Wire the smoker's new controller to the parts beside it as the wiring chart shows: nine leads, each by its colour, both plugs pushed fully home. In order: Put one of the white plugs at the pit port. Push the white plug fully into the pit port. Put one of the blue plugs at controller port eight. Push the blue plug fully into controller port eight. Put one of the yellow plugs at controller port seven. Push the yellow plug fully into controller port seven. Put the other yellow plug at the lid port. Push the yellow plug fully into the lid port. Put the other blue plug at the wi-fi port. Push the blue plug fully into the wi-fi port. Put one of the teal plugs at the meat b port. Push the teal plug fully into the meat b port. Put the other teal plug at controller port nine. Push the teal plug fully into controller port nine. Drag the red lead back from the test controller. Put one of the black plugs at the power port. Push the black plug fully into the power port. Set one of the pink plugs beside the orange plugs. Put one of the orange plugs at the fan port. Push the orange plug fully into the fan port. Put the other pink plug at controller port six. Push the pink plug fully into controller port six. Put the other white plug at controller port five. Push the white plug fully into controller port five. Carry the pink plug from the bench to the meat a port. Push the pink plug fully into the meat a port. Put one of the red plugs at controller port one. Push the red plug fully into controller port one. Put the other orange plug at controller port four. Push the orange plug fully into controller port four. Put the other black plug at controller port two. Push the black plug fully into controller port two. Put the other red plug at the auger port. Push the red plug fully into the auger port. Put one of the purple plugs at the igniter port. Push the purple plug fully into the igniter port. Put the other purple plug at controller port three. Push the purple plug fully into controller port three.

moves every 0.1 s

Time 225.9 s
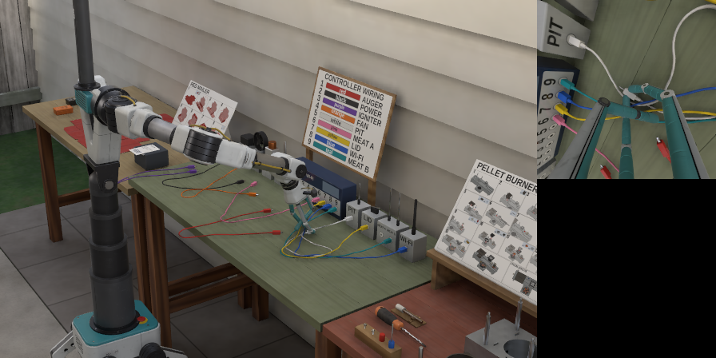C524 R537839893538591519419542458037t500553654i510505701m490505701e449734825

R501490486500499500500
R501475485
R500461492500497500500
R494452511500497500500
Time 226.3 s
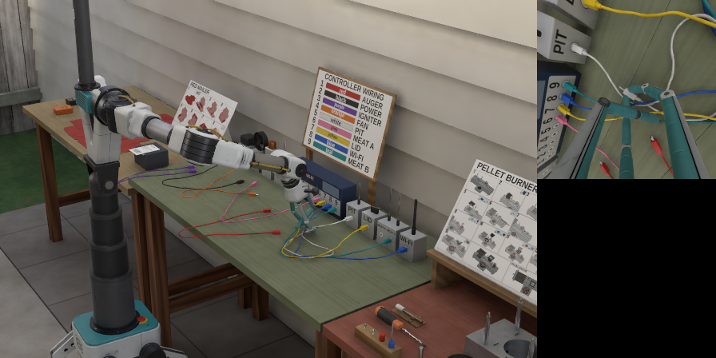C524 R537834889537591520420542458038t500553654i510505701m490506701e446734822

R488454531500496500500
R483465550500497500500e511490510
R479479562500497500500e520491520
R477491569500497500500e526491527
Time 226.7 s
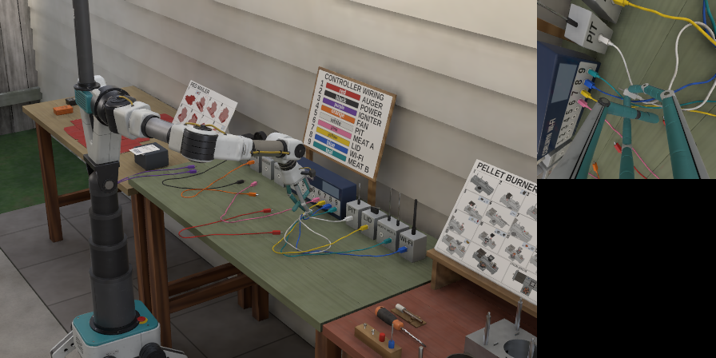C524 R534823901537590521422543455038t500553654i510505701m490507701e447731824

R475498571500497500500e527492532
R475500571500496500500
R476502571
R486509567500496501500
